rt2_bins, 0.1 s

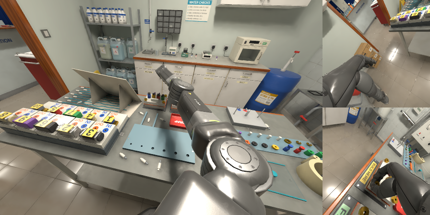R 458 -677 73, 0 -1 -100, -80 -60 0, 3, tips 23 42 121, 24 54 123, 6 65 125, -10 43 56, -22 42 51. L 263 520 387, -1 0 -100, -100 0 1, 96, tips 15 12 123, 21 -106 124, 4 -106 125, -13 -107 122, -28 -104 102. Base. Head -48 38. Camera 74 -69 537, 50 -59 -64, -74 -67 3

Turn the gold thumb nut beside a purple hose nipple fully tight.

0 128 128 128 128 128 129 247 129 124 129 128 130 128 128 131 129 128 128 128 128 128 128 128 128 128 128 128 128 0 128 128 128 128 128 128 128 128 128 128 128 128 128 128 128 128 128 128 128 128
